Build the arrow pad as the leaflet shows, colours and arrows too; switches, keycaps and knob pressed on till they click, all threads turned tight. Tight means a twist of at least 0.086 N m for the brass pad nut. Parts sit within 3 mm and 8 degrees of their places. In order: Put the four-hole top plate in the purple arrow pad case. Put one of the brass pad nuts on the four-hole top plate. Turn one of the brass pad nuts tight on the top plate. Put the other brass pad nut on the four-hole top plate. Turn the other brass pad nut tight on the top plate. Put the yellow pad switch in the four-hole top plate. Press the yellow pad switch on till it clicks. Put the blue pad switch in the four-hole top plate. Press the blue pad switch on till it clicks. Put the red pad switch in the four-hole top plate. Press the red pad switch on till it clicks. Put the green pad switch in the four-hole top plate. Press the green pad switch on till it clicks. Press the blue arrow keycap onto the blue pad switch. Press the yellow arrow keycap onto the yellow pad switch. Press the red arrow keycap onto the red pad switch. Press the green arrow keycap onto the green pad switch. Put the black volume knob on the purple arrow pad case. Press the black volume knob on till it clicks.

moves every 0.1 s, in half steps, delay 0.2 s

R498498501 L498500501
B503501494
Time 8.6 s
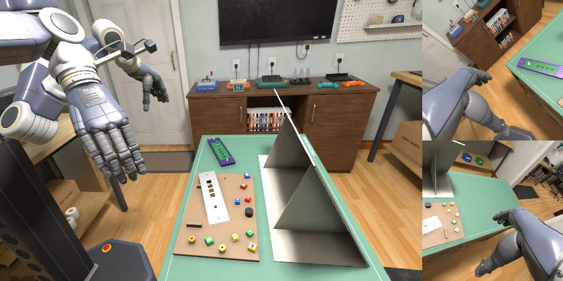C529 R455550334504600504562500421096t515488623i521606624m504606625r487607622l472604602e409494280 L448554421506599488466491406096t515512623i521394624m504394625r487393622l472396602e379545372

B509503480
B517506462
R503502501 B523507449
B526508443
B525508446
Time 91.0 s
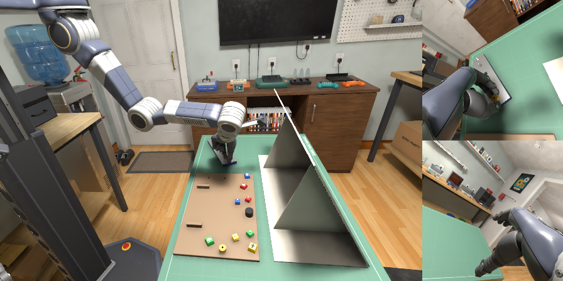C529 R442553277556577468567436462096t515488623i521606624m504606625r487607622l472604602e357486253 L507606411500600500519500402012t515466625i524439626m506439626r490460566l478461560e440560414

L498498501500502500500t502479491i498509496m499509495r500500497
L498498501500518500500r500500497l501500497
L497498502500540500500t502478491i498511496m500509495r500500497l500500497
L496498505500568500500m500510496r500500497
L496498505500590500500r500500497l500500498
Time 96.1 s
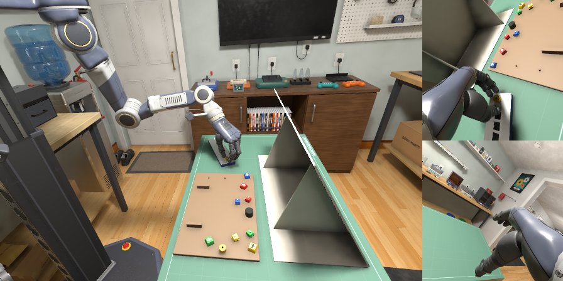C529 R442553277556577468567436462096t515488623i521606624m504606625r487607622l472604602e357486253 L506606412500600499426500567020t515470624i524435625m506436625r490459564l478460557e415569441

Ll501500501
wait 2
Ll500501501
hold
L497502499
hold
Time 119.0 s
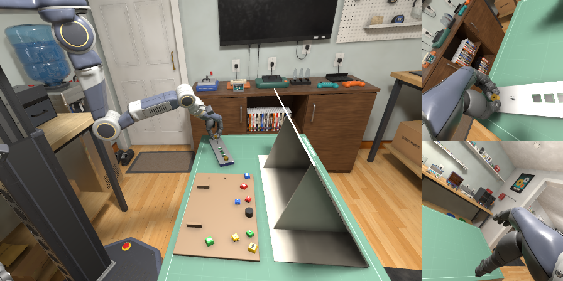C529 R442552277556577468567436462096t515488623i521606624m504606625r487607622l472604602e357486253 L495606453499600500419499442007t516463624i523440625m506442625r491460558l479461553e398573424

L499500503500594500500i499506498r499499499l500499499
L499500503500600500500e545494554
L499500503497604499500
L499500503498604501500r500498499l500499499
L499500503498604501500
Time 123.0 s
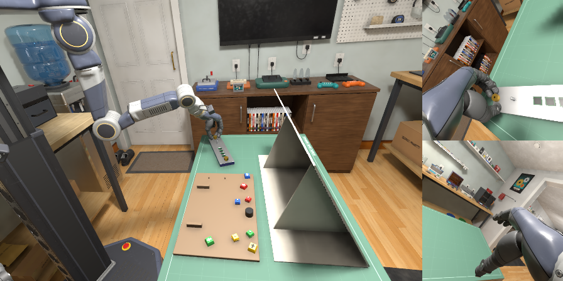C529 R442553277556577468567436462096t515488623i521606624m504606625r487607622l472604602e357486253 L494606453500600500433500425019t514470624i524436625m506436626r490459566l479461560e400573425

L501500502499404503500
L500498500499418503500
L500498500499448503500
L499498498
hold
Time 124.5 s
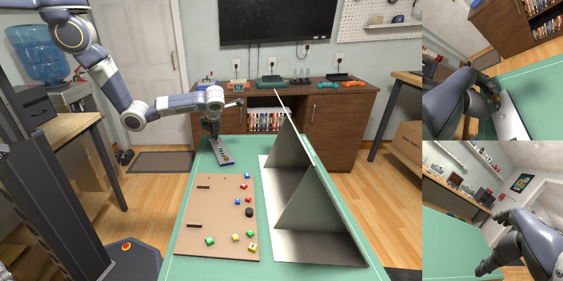C529 R442553278556577468567436462096t515488623i521606624m504606625r487607622l472604602e357486253 L495606453500600500518500402009t515465624i524441625m507441625r490460565l479461558e423568431

L496498501500600500500t500491497i499505498
L496498501499602498500t500490497i499506498m499505498r500500497l500500498
L497500502499598498500r500500497l500500498
L497498502501594497500l500500498
L497498502501590497500r499499497l500499498
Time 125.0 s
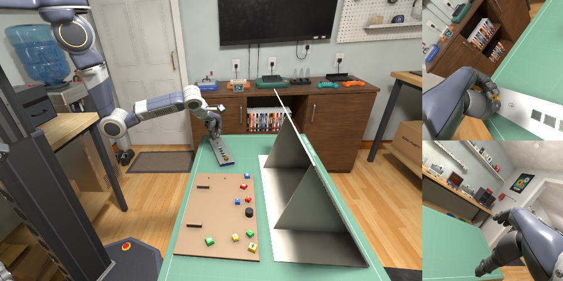C529 R442552278556577468567436462096t515488623i521606624m504606625r487607622l472604602e357486253 L495606453499600499441499419008t516464623i524441625m506441624r491460561l479460554e403572426

L499498503499586498500
L499500503500588500500
L499500503500596500500t499491497r500499499l500499499
L499498503499602498500e545492557
L499498503499604498500
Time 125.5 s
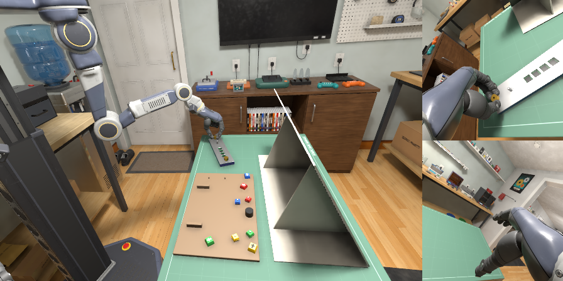C529 R442552277556577468567436462096t515488623i521606624m504606625r487607622l472604602e357486253 L495606453499600500400499490007t516464624i524441625m506442624r490459557l479459552e400573425

L499500503500604500500t500490497r500498499
L499498503500604500500
L499498503498604501500
L501500502498604501500
L501498502500604500500
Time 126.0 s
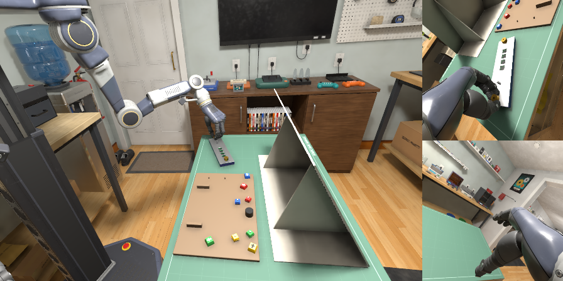C529 R442552278556577468567436462096t515488623i521606624m504606625r487607622l472604602e357486253 L495606454500600501435500576007t515464624i524441625m506442624r490457556l478458551e414568442

L500498500500602500500
L500498500501596502500
L498498501501576502500
L497498499500552500500
L497498499500526500500
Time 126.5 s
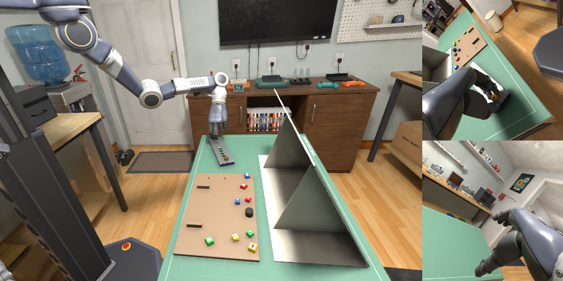C529 R442552278556577468567436462096t515488623i521606624m504606625r487607622l472604602e357486253 L496606454500600500525500597007t515464624i524441625m506442624r490457556l478458551e435554456

hold
hold
hold
Lt500494498i499504499m500503499
L498498501500498500500t500499500i500501500m500501500
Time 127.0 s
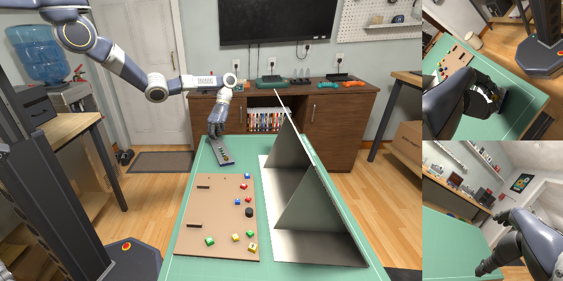C529 R442552278556577468567436462096t515488623i521606624m504606625r487607622l472604602e357486253 L496606454500600500547500588007t515464624i524441625m506442624r490457556l478458551e440550457

L498498501500494500500t500501500i500499500m500499500
L498498501500486500500t500502500i500498500m500498500
L496500501500462500500t500503500i500497500m500497500
L496500501502434499500
L496498501502412499500t500502500e430552484
L496498501499398498500t500502500m500499500r500501502l500501501
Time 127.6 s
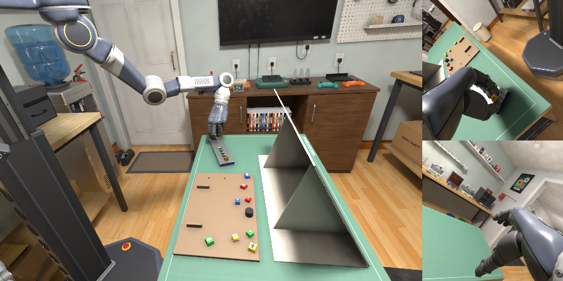C529 R442553278556577468567436462096t515488623i521606624m504606625r487607622l472604602e357486253 L496607454500600500527500596013t515467624i524438625m505439625r490457556l478458551e437552456

L496498498499394498500
L496498498500394500500m500499500r500501502l500501502
L497500499500392500500t500501500i500499500r500502503l501501503
L497500499500392500500t500501500m501499500r500503504
L496498498500394500500t500502500r500503504l501501505
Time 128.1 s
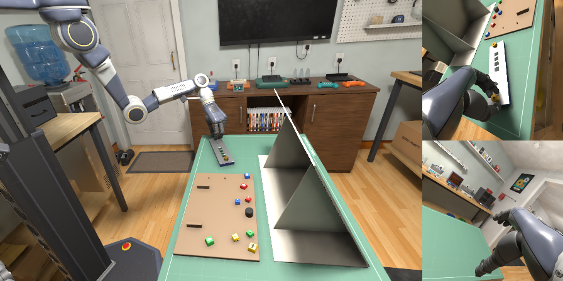C529 R442552278556577468567436462096t515488623i521606624m504606625r487607622l472604602e357486253 L495606454500600500436500577017t515469624i524437625m506437625r490458558l478460552e417567445

L496498498500396500500r500501503
L498500497500402500500m500499500r500500502l500500504
L501500497502408499500r500500502l500500502
L501500497503412501500i499500500r500500502
L501500497501414502500l500500501
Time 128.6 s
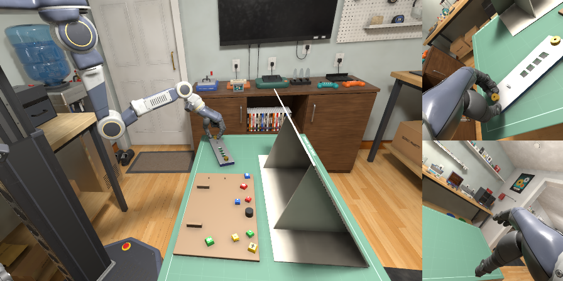C529 R442552277556577468567436462096t515488623i521606624m504606625r487607622l472604602e357486253 L494606454500600499400500491020t515471624i524436625m506436625r490461563l479461558e401573426

L501500497500414500500r500499501
L502502499500408500500r500499501
L502500499501404502500
L502500499501400502500e579490539
L502500499501396502500
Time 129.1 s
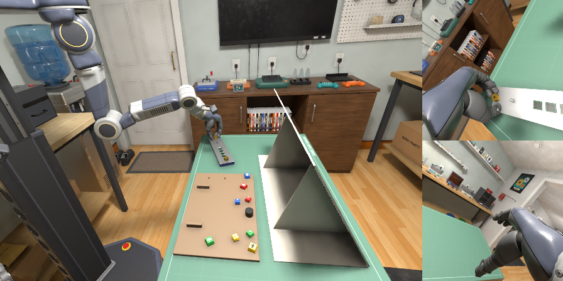C529 R442553277556577468567436462096t515488623i521606624m504606625r487607622l472604602e357486253 L495606453500600499441499419020t515471624i523436625m506435625r490460566l479461560e400573425

L501498502501402502500
L502496499501416502500
L500498500499450503500
L499498498498482501500
hold
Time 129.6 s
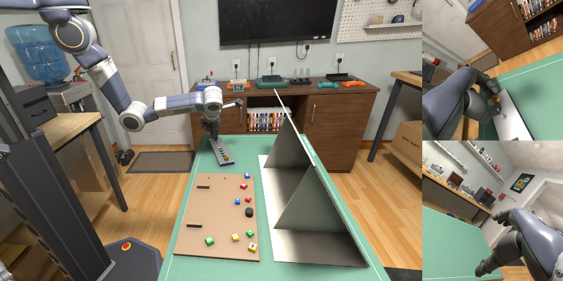C529 R442553278556577468567436462096t515488623i521606624m504606625r487607622l472604602e357486253 L495606453501600501522500402020t515471624i523436625m506435625r490460566l479461560e422568431

hold
L498500501t500498500i500503500m500503500
Lt500496500i500505500m500505500
hold
Lt500497500i500504500m500504500
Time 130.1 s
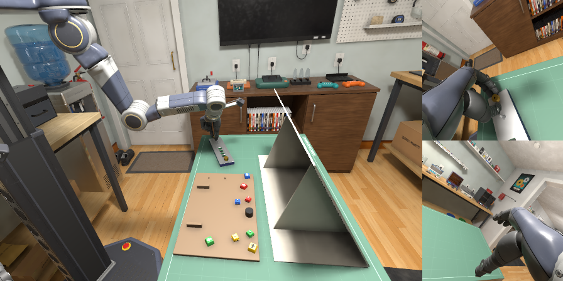C529 R442552277556577468567436462096t515488623i521606624m504606625r487607622l472604602e357486253 L495606453500600500525500403018t515470624i523438625m506437625r490460566l479461560e424567431

Lt500497501i500499500
Lt500501501i500501500m500501500
Lt501497499i500503499m500502499l500500499
Lt501492497i499506498m500504498r500500497l501500497
L498498501500502500500t501493497
L498498501500518500500t500493498i499506498m500505498r500500497l501499497
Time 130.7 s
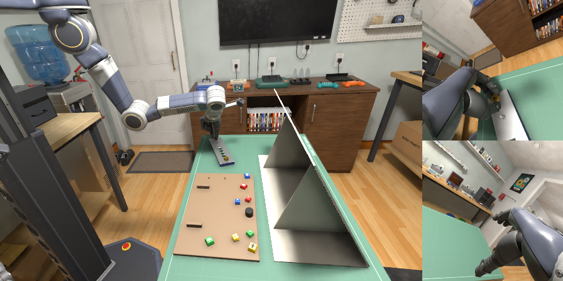C529 R442552278556577468567436462096t515488623i521606624m504606625r487607622l472604602e357486253 L495606453500600500525500403010t515466624i524440626m506441625r490460566l479461559e424567431

L498498501500540500500r500500497l501500498
L497498499500568500500m500504499r500500497l500500498
L496500501500592500500r500500497l500500498
L496500501500602500500t500492498r500500497l500500498
L496498501500602500500t501491497i499506498m499504498l500499498
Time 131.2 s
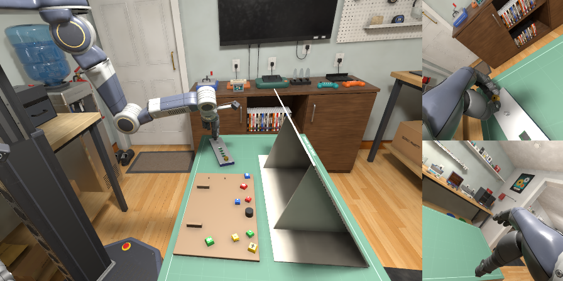C529 R442552278556577468567436462096t515488623i521606624m504606625r487607622l472604602e357486253 L495606453499600500487500401008t515465624i524441625m507442625r491460561l479460555e417570431

L496498501499598498500t501490497i499507498m499505498r500499498l500499498
L496500501501592497500
L497500502501588497500r499499499l500499499
L497498502499586498500i498507498r499499499l500499499
L498500504500588500500
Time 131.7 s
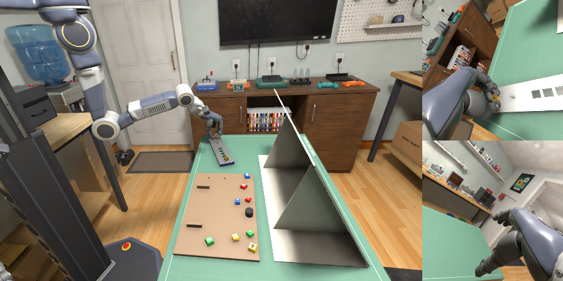C529 R442552278556577468567436462096t515488623i521606624m504606625r487607622l472604602e357486253 L495606453499600500413500450007t515464624i525441625m506443625r491459557l479459552e398573424

L499500503500594500500
L499500503500600500500t500490497r500498499e544492555
L499500503499604498500
L499500506497604499500
L501498504498604501500t500492497i499506498m500503498
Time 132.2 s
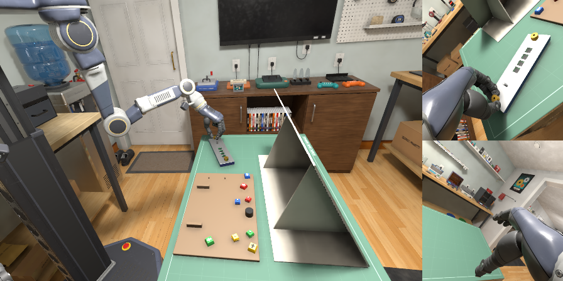C529 R442552277556577468567436462096t515488623i521606624m504606625r487607622l472604602e357486253 L495606454500600501406499535007t515465624i524442625m506443625r490458556l478458551e404572430

L499498503500604500500
L499500503500604500500
L501500502500604500500t500491498
L501498502500604500500t500490497i498507497m500504498
L501498502500600500500
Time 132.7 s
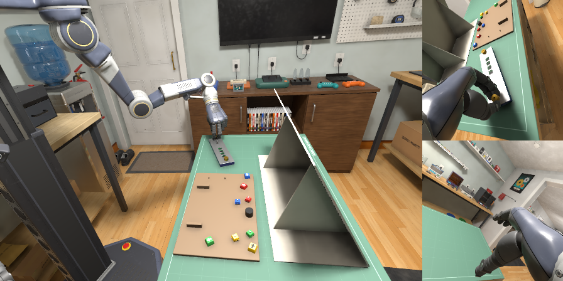C529 R442553278556577468567436462096t515488623i521606624m504606625r487607622l472604602e357486253 L495607454500600500477500597007t515464623i524442626m506443624r490457556l478458551e422563450

L501498502501580502500
L500498500503554501500
L498498501502528499500m500505498
hold
hold
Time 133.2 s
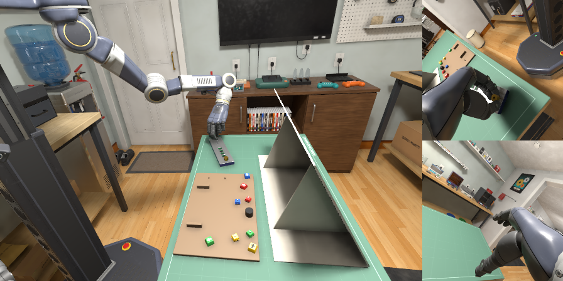C529 R442553278556577468567436462096t515488623i521606624m504606625r487607622l472604602e357486253 L496606454500600500547500588007t515464624i524441625m506443625r490457556l478458551e439550457

hold
Lt501494498i499506499m500504499
L498498501500498500500t500498500i500502500m500501500
L498498501500494500500t500501500i500499500m500499500
L497500502500486500500t500502500i500498500m500498500
L497500502500462500500t500503499i500497499m500497499e472518504
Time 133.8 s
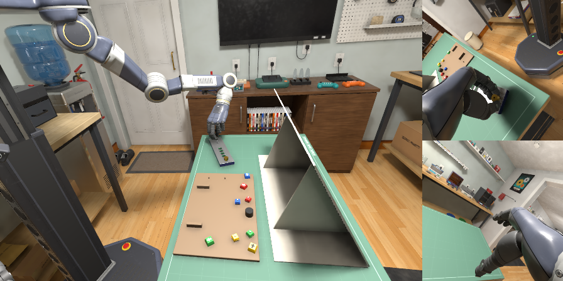C529 R442552278556577468567436462096t515488623i521606624m504606625r487607622l472604602e357486253 L496606454500600500547500588009t515465624i524441626m506442625r490457556l478458551e440550457

L496500501500434500500t500504500i500497500m500497500
L496498501500412500500t500502500i500497499
L497498499500398500500m500499500
L496498498500394500500
L494500499500392500500t500501500r500501502l500501501
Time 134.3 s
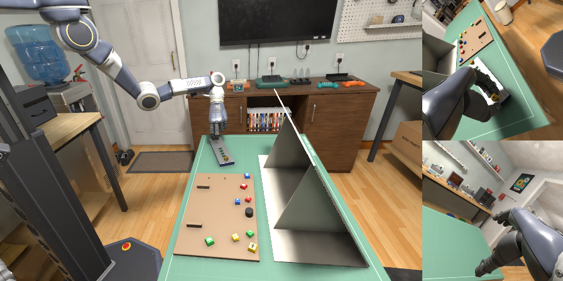C529 R442552278556577468567436462096t515488623i521606624m504606625r487607622l472604602e357486253 L495606455500600500493500600017t514468624i524437625m506437625r490457556l478458551e429557455

L496500498500392500500i500500501m500499500r500503503
L496498498500394500500t501502501r500502506l500502505
L496498498502394499500m501499500r500501504l500501503
L498500497502394499500r500500503
L498500497500400500500r500500502l501501503
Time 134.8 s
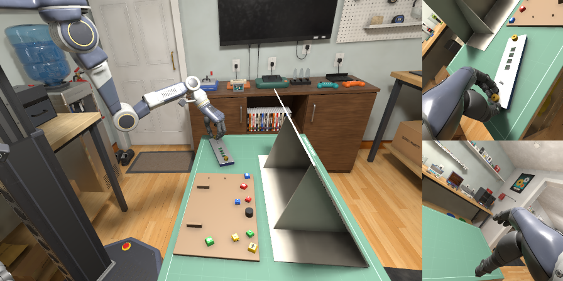C529 R442552278556577468567436462096t515488623i521606624m504606625r487607622l472604602e357486253 L495606454499600500411500546019t515470624i524436626m506437625r490460561l478460554e409570437

L501498497500408500500m500499500r500500502
L501500497502412499500r500500502
L501500497502414499500r500500502l500500502
L501500497500414500500r500500502
L502500499501410502500
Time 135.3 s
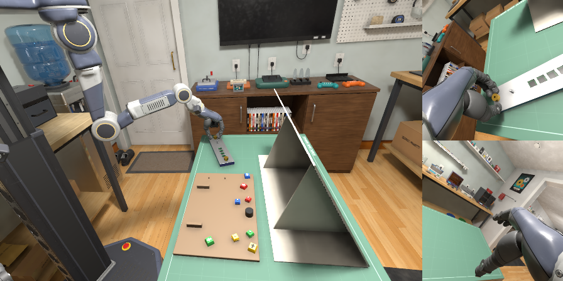C529 R442553277556577468567436462096t515488623i521606624m504606625r487607622l472604602e357486253 L494606454500600500409500459020t515471625i524436626m506436625r490460564l479461558e398573423

L502502499501406502500r500500501e555496536
L503500498500402500500
L501500502501396502500
L502500499499402503500
L500498500499414503500
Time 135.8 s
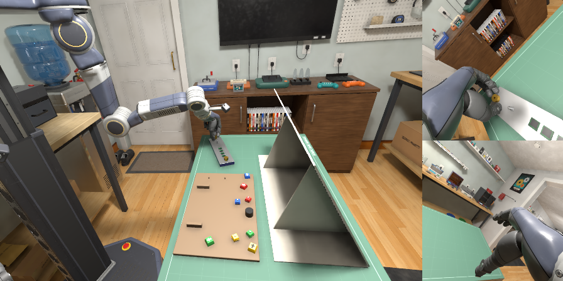C529 R442553277556577468567436462096t515488623i521606624m504606625r487607622l472604602e357486253 L495606453501600500474500404020t515471625i524436626m506435625r490460566l478461559e407572429

L499498498499446503500
L499498498498480501500
hold
L498498501500500500500
hold
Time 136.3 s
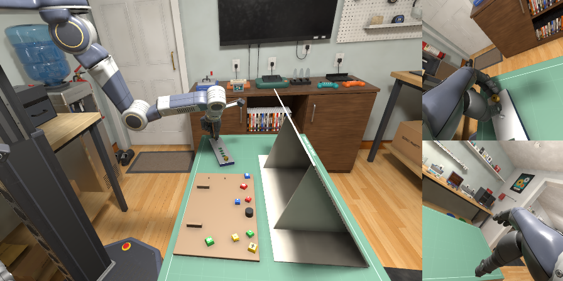C529 R442553278556577468567436462096t515488623i521606624m504606625r487607622l472604602e357486253 L495606453500600500526500403020t515471625i524436626m506435625r490460566l478461559e425567431

Lt500497500i499503500m500502500
Lt500494500i499506500m500504500
Lm500504500
Lm500505500
Lt500498499i500502499m500501500
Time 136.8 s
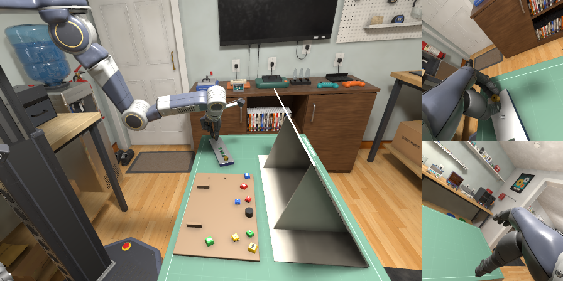C529 R442553277556577468567436462096t515488623i521606624m504606625r487607622l472604602e357486253 L496606453500600500525500403013t515467625i523440626m506438625r490460566l478461559e425567431

Lt500493497i500504498m500501498r500500498l501499498
L497500499500502500500t500492497m500501498r500500497
L497498499500516500500t500491498i499505499m500503499r500500497l501499497
L497498502500538500500r500500497
L497498502500566500500i499506498m500504499r500500497l500500498
L497500502500590500500t501491497i499506498r500500497l500500498
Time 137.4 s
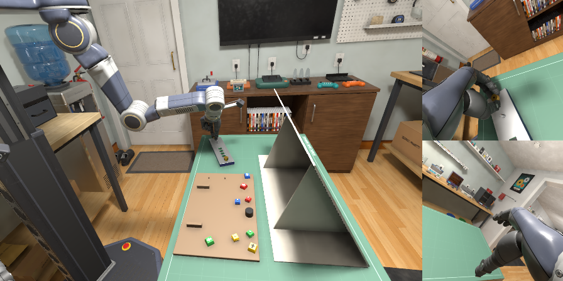C529 R442553277556577468567436462096t515488623i521606624m504606625r487607622l472604602e357486253 L495606453500600500517500401009t515464624i524441626m506440625r490460563l479460557e423568431

L496500501500600500500r500500497l500500498
L496500501500602500500t501490496l500499498
L497500502499598498500i498506498r500499497l500499498
L497500502499592498500t501490496i498507497m499504498l500499498
L498498504501588497500l500499498
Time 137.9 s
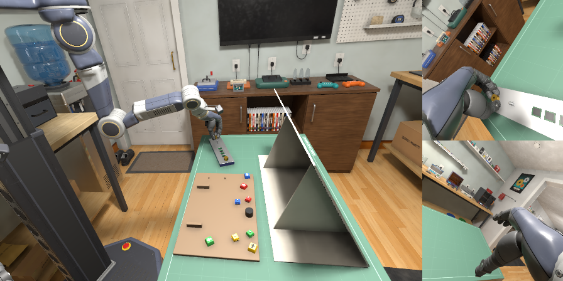C529 R442552278556577468567436462096t515488623i521606624m504606625r487607622l472604602e357486253 L495606453499600500436499423008t515463624i524441626m507440625r490460559l479460553e403572427

L498498504499586498500t501490497r499499499
L498498504499588498500i499507498
L498498504500594500500r500499499
L501498504500600500500e542494556
L501500504497604499500
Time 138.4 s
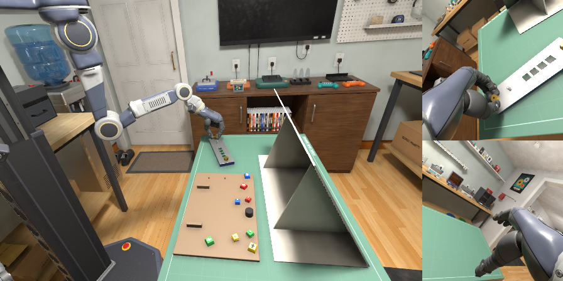C529 R442553277556577468567436462096t515488623i521606624m504606625r487607622l472604602e357486253 L495607453499600501400499496008t515464624i524441625m506441624r490458557l478458551e399573424

L501500504497606499500
L499498503498606501500
L499498503498604501500
L501498502498604501500
L501498502498604501500
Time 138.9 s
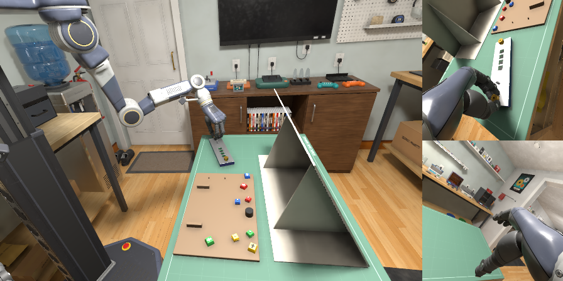C529 R442552278556577468567436462096t515488623i521606624m504606625r487607622l472604602e357486253 L495607454500600501441499580007t515464624i524442625m506441624r490458556l478458551e413568442

L501498502498604501500
L500498500498600501500
L500498500498582501500
L500496500499558503500
L498496501501530502500
